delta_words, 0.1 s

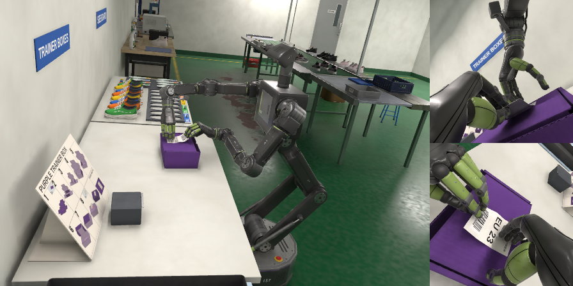R -151 724 1786, 5 98 19, 19 17 -97, 60, tips 15 9 124, 21 84 125, 4 84 125, -12 85 121, -28 87 109. L -67 712 1763, -84 48 -25, 45 88 16, 0, tips 15 -41 124, 21 -51 125, 4 -53 125, -12 -48 121, -27 -49 110. Base. Camera 839, 5 39 92, 99 -12 0

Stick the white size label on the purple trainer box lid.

R down 6 tipaway 0 open 1t500500500i500499500m500501500r500500500 L right 0t502490497i499509496m500504498r500500500l500500500 B500500500
